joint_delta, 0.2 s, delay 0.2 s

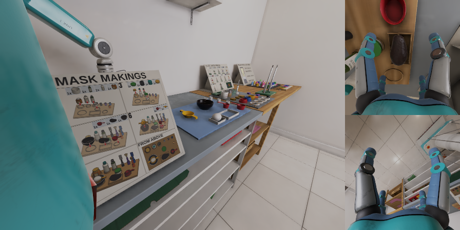R joints 87 87 -62 105 -71 103 130, 410 -388 350, 0 0 -100, 1 100 0, 126, tips 0 -73 123, 72 0 123, 0 72 123, -72 0 123. L joints 66 118 -101 103 -73 54 -43, 256 640 123, 2 1 -100, 82 -58 1, 126, tips 0 72 123, 72 0 123, 0 -72 123, -72 0 123. Torso joints 426. Base. Head 50 25. Camera 135 70 292, 58 69 -42, 76 -64 0

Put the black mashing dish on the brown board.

Rt500500500m500500500r500500500 L552383611451476635628499t500500500i500500500m500500500r500500500
